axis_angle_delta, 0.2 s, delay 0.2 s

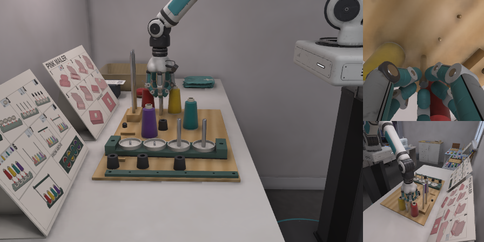R 631 -247 103, 0 0 -100, 95 -30 0, 20, tips 0 -18 146, 16 -6 147, 11 15 146, -10 15 147, -17 -5 147. Base. Camera 562 1058 471, -1 -94 -35, -100 1 1

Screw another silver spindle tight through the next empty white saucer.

position: 0.0 0.0 -0.7; rotation: -0.41 -0.91 -0.09 0.1; gripper: 2.0; thumb: 0.0 0.1 0.0; index: 0.0 0.0 0.0; middle: 0.0 0.0 0.0; ring: 0.0 0.0 0.0; little: 0.0 0.1 0.0
base: 0.0 0.0 0.0
